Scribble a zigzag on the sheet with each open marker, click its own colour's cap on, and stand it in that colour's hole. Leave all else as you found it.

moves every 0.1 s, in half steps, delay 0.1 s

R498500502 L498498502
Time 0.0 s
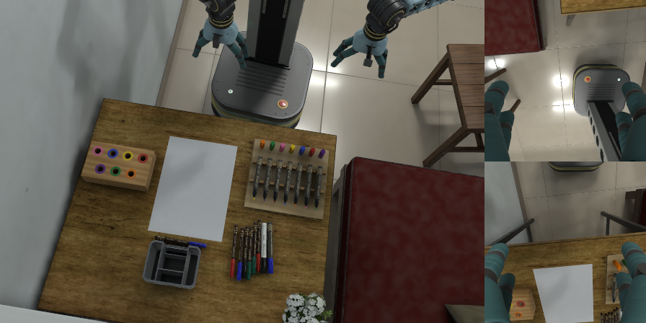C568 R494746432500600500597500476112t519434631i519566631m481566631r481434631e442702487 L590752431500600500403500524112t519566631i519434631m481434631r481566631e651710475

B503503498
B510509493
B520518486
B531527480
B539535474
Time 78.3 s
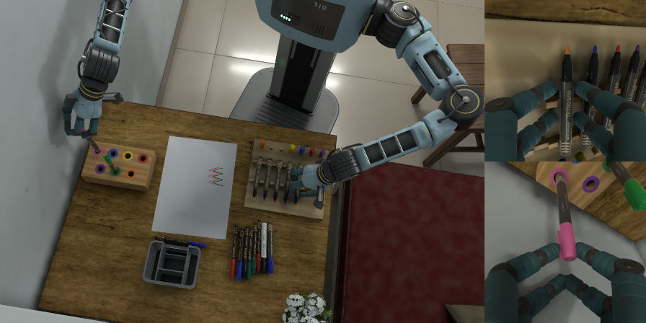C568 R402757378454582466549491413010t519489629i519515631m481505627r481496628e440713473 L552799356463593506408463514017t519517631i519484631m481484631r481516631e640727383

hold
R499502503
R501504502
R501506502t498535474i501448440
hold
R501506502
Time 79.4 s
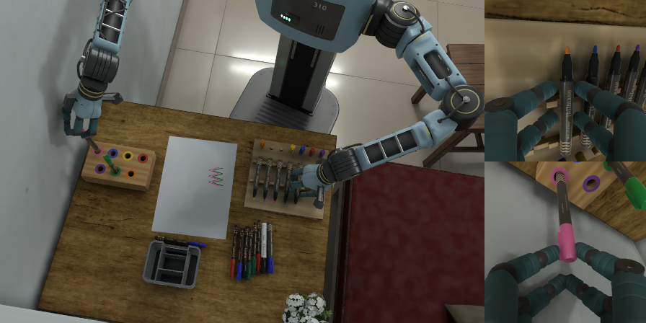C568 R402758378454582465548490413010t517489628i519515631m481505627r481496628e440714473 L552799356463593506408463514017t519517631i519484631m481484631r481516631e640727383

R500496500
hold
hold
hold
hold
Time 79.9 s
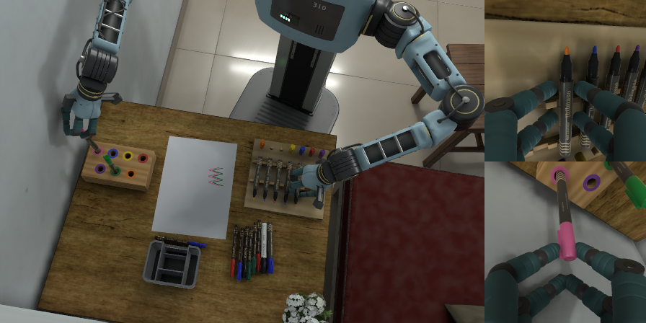C568 R401757378454582466548491413010t519489629i519515631m481505627r481496628e440713473 L552799356463593506408463514017t519517631i519484631m481484631r481516631e640727383

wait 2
R501496504
hold
R499496503
R497496499
R497498499
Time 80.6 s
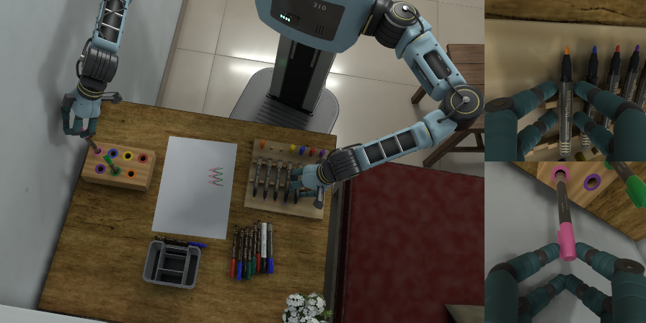C568 R401757378454582466548491413010t519489629i519515631m481505627r481496628e440713473 L552799356463593506408463514017t519517631i519484631m481484631r481516631e640727383

hold
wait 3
R503498503
R506498505
hold
R506498505
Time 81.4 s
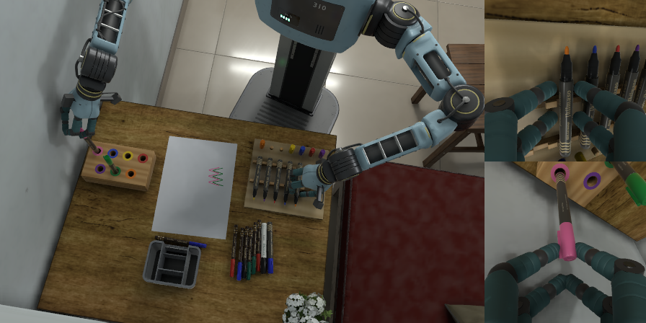C568 R401757378454582466548491413010t519489629i519515631m481505627r481496628e440713473 L552799356463593506408463514017t519517631i519484631m481484631r481516631e640727383

R503502503
R503504503
R501508502
R501508502
hold
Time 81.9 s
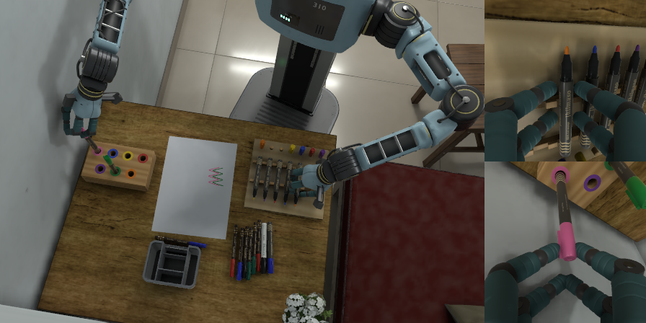C568 R402758378454582466548491413010t519489629i519515631m481505627r481496628e440713473 L552799356463593506408463514017t519517631i519484631m481484631r481516631e640727383

hold
hold
hold
Lt500495500i500504500m500505500r500496500
hold
Lt500495500i500505500r500496500
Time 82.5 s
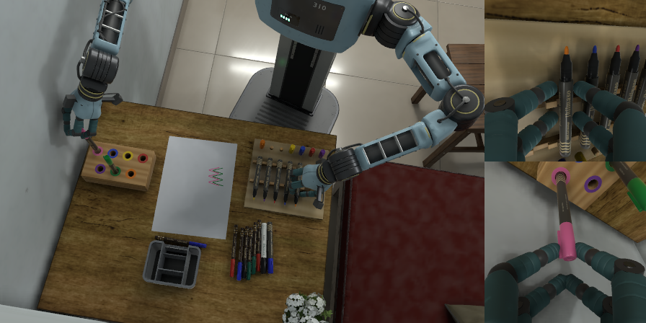C568 R401758378454582466548491413010t519489629i519515631m481505627r481496628e440714473 L552799356463593506408463514014t519515631i519485631m481486631r481515631e640727383

Lt500493497i500511496m500511496r500489496
R503498501 Lt500476486i500535478m500534478r500465478
Rt499535475i501448440 Lt500464473i500548454m500548454r500452455
R503502501i501448440 L501494502t500462468i500550445m500549445r500451446
R503506503i501448440 L501486502t499463470
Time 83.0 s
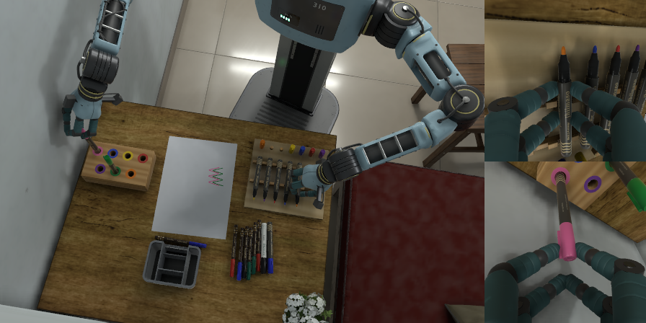C568 R402758378454582466548491413010t519489629i519515631m481505627r481496628e440714473 L552799356463593506408463514007t519510630i519488630m481489630r481512630e640727383

R506516505499500503500i501448440 L501470502r500452447
R508528506497500505500i501448440 L501454502r500452448
R510534505498500507500i501448440 L501450502t500464471
R510536505i501448440 L501454502
R508530504499500504500i501448440e500502500 L501468502
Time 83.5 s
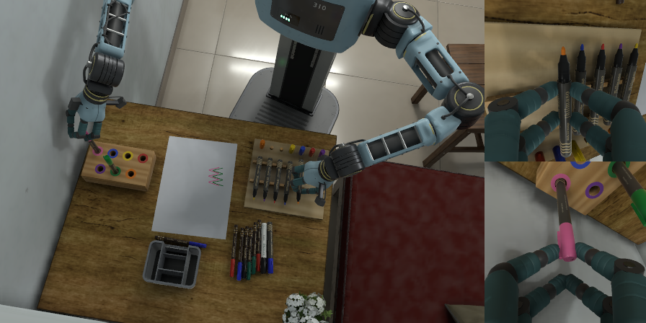C568 R403762379452581465549491413010t518489629i519515631m481505627r481496628e439715474 L552793356463593506408463514007t518510629i519488630m481489630r481511630e641725384

R505520503i501448439e501498497
R503510503i501448439e501500496
Ri501448440
R501500502
hold
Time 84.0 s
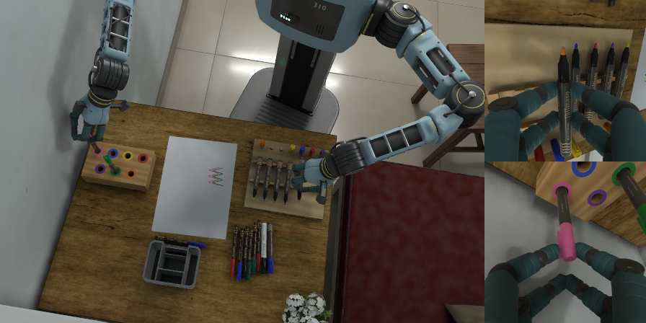C568 R403767379451580465549492413010t518489629i519515631m481505627r481496628e439716475 L552789356463593506408463514007t519510629i519488630m481489630r481511630e641724384

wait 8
Lt500465472i500549444m500549444
Rt500528483i501453459m500464468r500536467
Rt500511496i501480491m500485492r500515492 L494498502503498501500
Rt500499500i500501500m500501500r500499500 L489496504507496502500
Rt500497500i500503500m500503500r500497500 L475494506514494504500
Rt500496500i500505500m500505500r500495500 L465494509519492507500
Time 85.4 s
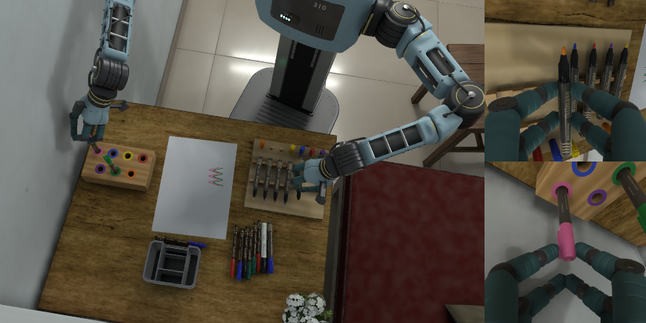C568 R403767379451580465549492413011t518488629i519516631m481506628r481495628e439716475 L551789356463593506408463514007t519510629i519488630m481489630r481511630e640724384

Rt500493500i500504499m500509501r500490501 L457494511523490507500
Rt500493501m500510502r500489502 L453494510525488507500
R501494502t500496501i500501499m500509502r500490502 L451492511525488507500
R503488501m500506502 L451492511525488507500
R503472503500498500500i500499500r500496501 L454492512526488509500
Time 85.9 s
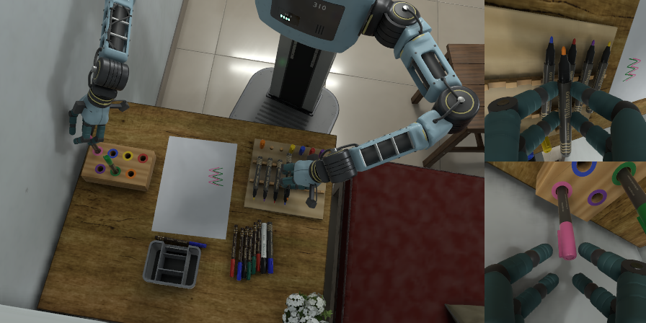C568 R403767379451580465549492413026t518479630i519521631m481517629r481484630e439716475 L542788358458589518410457500007t519510629i519488630m481489630r481511630e634725381

R508458504502494499500m500502501 L453492510526486509500
R518458505504484501500 L454494512526486509500
R528468504509474501500 L453492510523488507500e461508489
R537484505513466502500 L453494510523488507500
R542494506516460503500 L453492510523488507500
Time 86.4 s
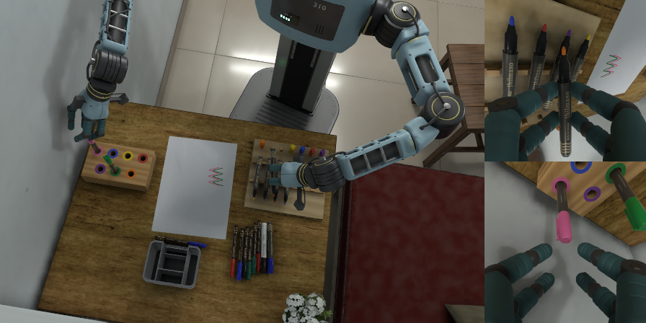C568 R405760379453580463555494417025t518479630i519520631m481520631r481480631e439714476 L532786360451582530413454483007t519510629i519488630m481489630r481511630e626728378

R544500507516456503500 L453492510525488507500
R548500506516454503500 L453492510526488509500
R548500506516454503500 L453492510526486509500
R548500506518454503500e500496506 L454494512526486509500
R548500506518454503500e501492504 L452494513525486507500
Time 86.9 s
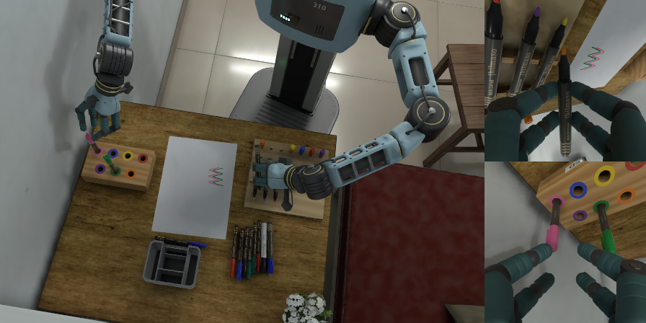C568 R415760380463583459578504437025t518479630i519520631m481520631r481480631e438714480 L521785362444573540417454468007t519510629i519488630m481489630r481511630e619731377

R546500507518454503500 L452496513523488507500
R546500507518454503500 L447502512519490507500t500465473
R546500507517454501500 L443508513514492506500
R548500506517454501500 L436518516509496503500
R548500506516454503500 L432526517
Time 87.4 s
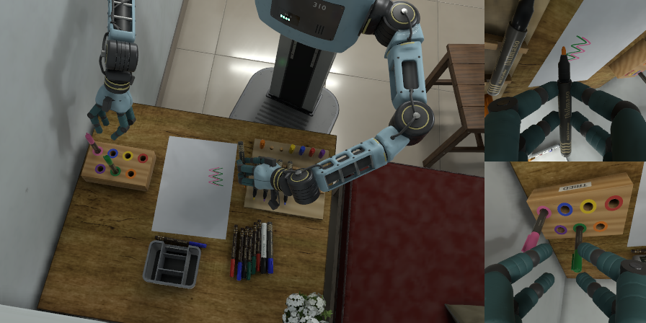C568 R424760381474588459594512467025t518479630i519520631m481520631r481480631e438713481 L510784365437563546423456454007t519510629i519488630m481489630r481511630e611735377

R547502504516454503500 L428530518
R547502504516456503500 L428532518
R547500504518456503500 L434532516
R548500506518456503500 L442530516
R548500506518454503500e508490479 L459528511
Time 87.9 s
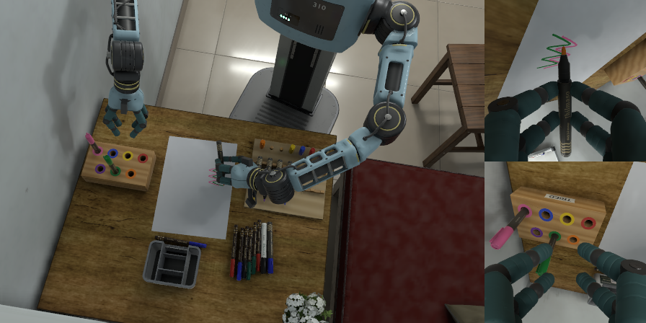C568 R434761382485592463599517501025t518479630i519520631m481520631r481480631e438713479 L495791368437562547423457453007t519510629i519488630m481489630r481511630e595740379

R547500504518454503500 L475524508
R549500504518454503500 L490518503
R549500504518454503500 L499512503
R547506504515454502500
R545514505515454502500
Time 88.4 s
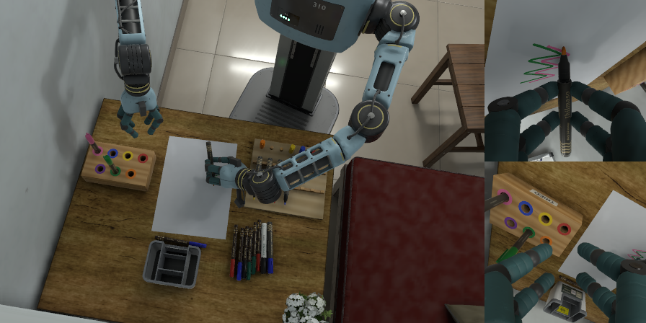C568 R444761383493596472592517535025t518479630i519520631m481520631r481480631e440711475 L489796369437562547423457453007t519510629i519488630m481489630r481511630e588743381

R541536504515456502500
R539556503518456503500
R534576502518454503500e510520465
R534584502518454503500e512522463
R532588503516454503500 L503500501
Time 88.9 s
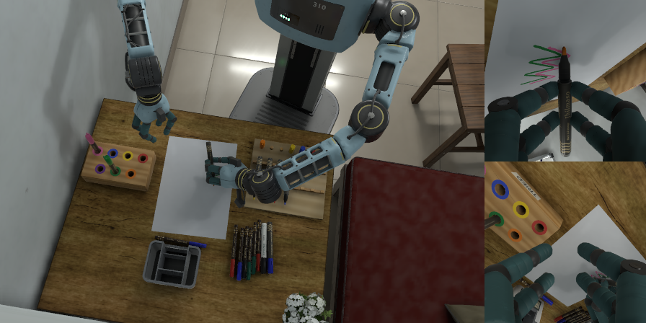C568 R452770384499598483575512565025t518479630i519520631m481520631r481480631e441714470 L489796369437562547423457453007t519511629i519488630m481489630r481511630e588743381

R532590503516454503500
R532592503516454503500
R530590503516456503500 Lt500465474m500548443
R528586504513462502500
R524578503511468503500e519528467
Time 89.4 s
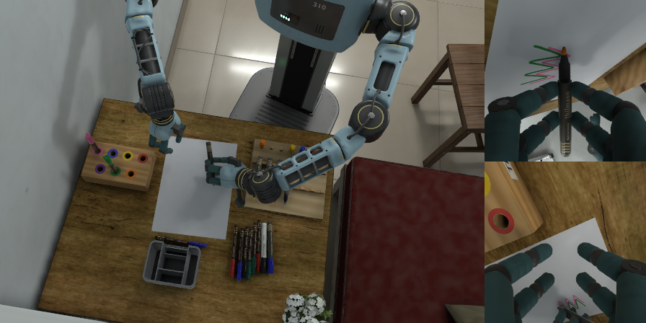C568 R459789385501600495549504587025t518479630i519520631m481520631r481480631e444720462 L489796369437562546423457453007t519511629i519488630m481489630r481512630e588743381

R515566502507480502500
R509550501
R503532501
R501518502
R501508502
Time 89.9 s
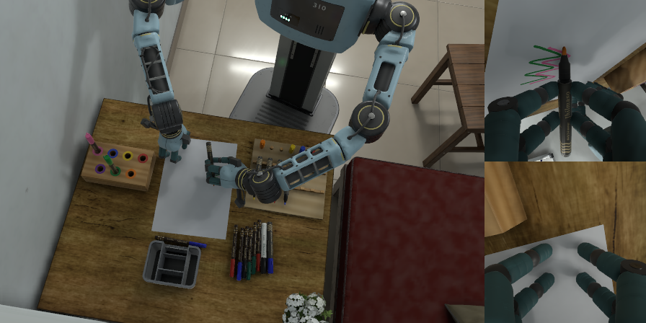C568 R461802385500600500536500593025t518479630i519520631m481520631r481480631e447725457 L489796369437562546423457453007t519511629i519488630m481489630r481512630e589743381

hold
hold
Rm500501501 L470500511
Ri500501501r500499501 L445500519
L443500520
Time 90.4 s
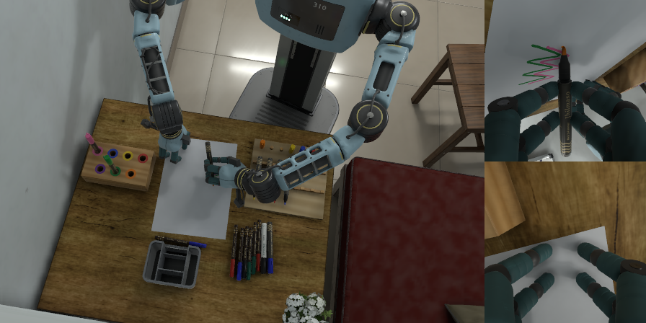C568 R461803385500600500536500593024t518479630i519520631m481520631r481480631e447726457 L487796369437562547423457453007t519511629i519488630m481489630r481512630e588743381

Rm500502501 L471500515
L519500513
L555500516
L557500516e575488471
L533500513
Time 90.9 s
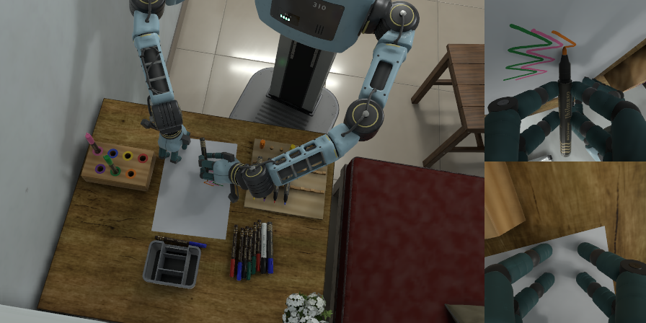C568 R461803385500600500536500593025t518479630i519520631m481520631r481480631e447726457 L486796373437562546423456453007t519511629i519488630m481489630r481512630e585744382

L484500515
L450500520
Rm500502500r500498500 L448500520
L473500515
Rm500503500 L521500512
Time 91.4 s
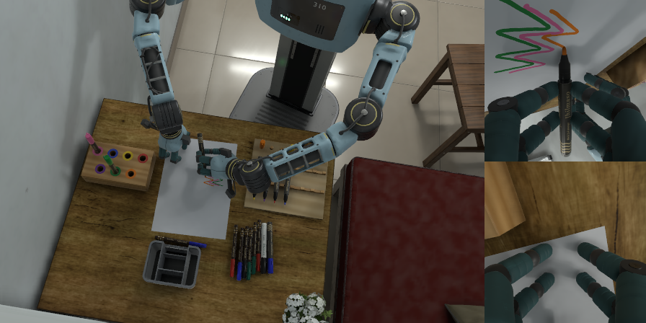C568 R461803385500600500536500593025t518479630i519520631m481520631r481480631e447726457 L483796376437562547423457453007t519511629i519488630m481489630r481512630e584743383

Rr500498501 L555500516
L557500514
L533500511
Rm500501501 L483500514t499465475i500548444
Rr500497501 L448500520
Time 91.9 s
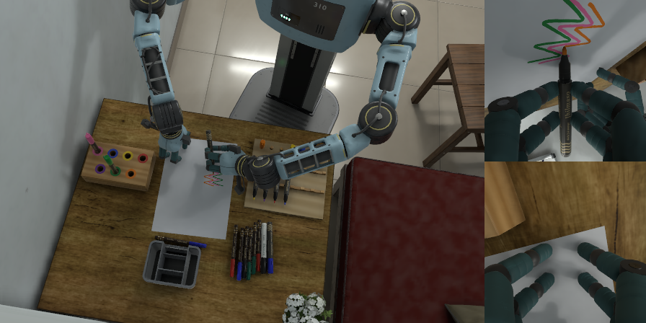C568 R461803385500600500536500593024t518479630i519520631m481522631r481480631e447726457 L489796378436562546423456453007t519511629i519488630m481489630r481512630e593742380

Ri500502501m500500501 L447500519
Ri500502500 L473500515
L521500512
L556500518
L557500516
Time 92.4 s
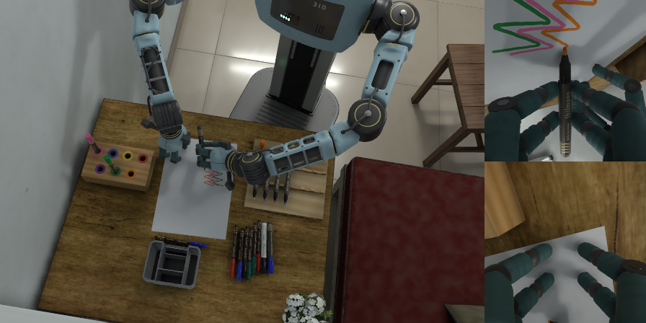C568 R461803385500600500536500593025t518479630i519521631m481522631r481480631e447726457 L484796382437562546423457453007t518511630i519489630m481489630r481512630e587742382

Rm500499500 L536496510
Rr500497501 L514484504500500500500
Ri500499500 L506468500498502501500
R501498502 L516448497492506502500
R503488501 L531432492485510507500
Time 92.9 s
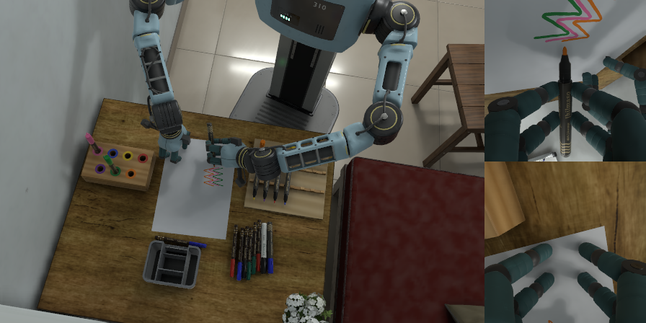C568 R461803385500600500536500593026t518479630i519521631m481521631r481480631e447726457 L490793383436562546423456453007t518511630i519488630m481489630r481512630e596740379

R504460501500498500500 L550426485474516510500
R513434502499498496500 L564428482467520515500
R535422504496496489500r500501500 L573430479463524516500
R561430506493494479500r500502499 L576432481461524516500
R585448505490492469500e492492515 L577434478459526517500e578462501
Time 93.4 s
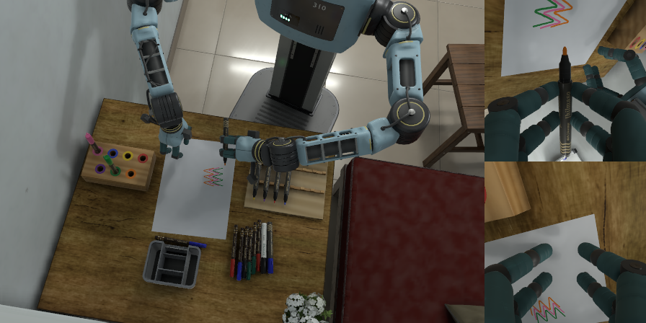C568 R465793385504600499535500594025t518479630i519521631m481521631r481478632e446723459 L501779380436566540423442473007t518511630i519488630m481489630r481512630e608731376

R600462506488490462500e492502513 L577436478459526517500
R609470506487488458500e493508511 L577438478459526517500
R613472507488488455500 L575440479461524516500
R613474507488488455500 L575452479461524516500
R616474508488488455500 L575466479461526516500
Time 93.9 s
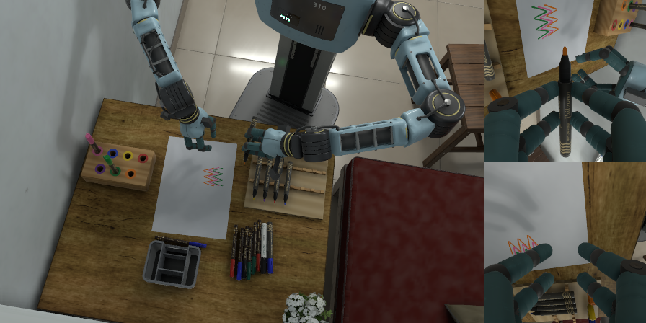C568 R486785386530595493527499596025t518479630i519521631m481521631r481479631e444722462 L516766375435569532429430505007t518511630i519488630m481489630r481512630e625724378

R615476506487488458500 L576484476459526515500
R616482508488490460500e502526493 L577498478459526515500t501465476m500548442r500452447
R613494507490492469500e509518482 L575506479459524515500
R609504508493496479500 L575508479461524516500
R607514507 L573508479461524516500
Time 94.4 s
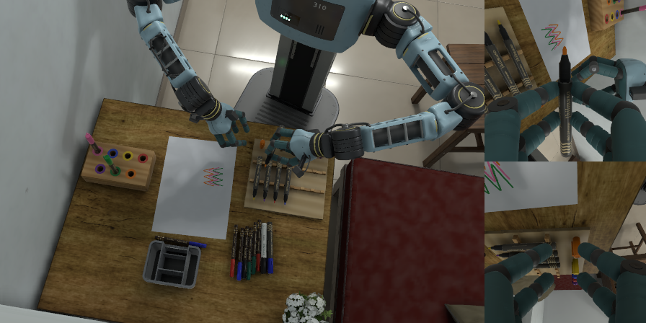C568 R508781387553584489520500598025t518479630i519521631m481521631r481479631e444727462 L531763370432569524439429535007t519511630i519488630m481489630r481512630e640725383

R600520506 L571506480463524516500
R583518505 L560504483468520512500
R561514506 L545504488476514510500
R533508504 L525502494487508504500
R514504504499500498500
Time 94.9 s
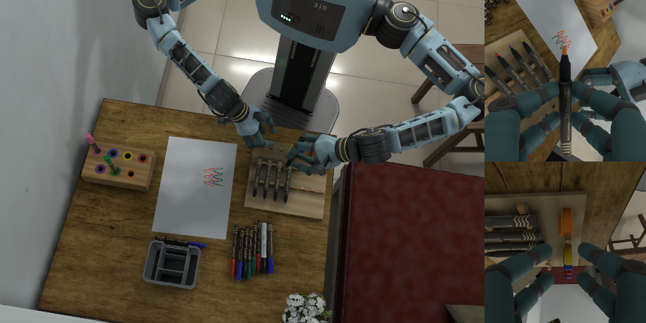C568 R528785389557581489519500598025t518479630i519521631m481521631r481479631e449729455 L545765366428567517454436561007t519511630i519488630m481489630r481512630e652728391

hold
hold
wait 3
L497500503
R498500501
hold
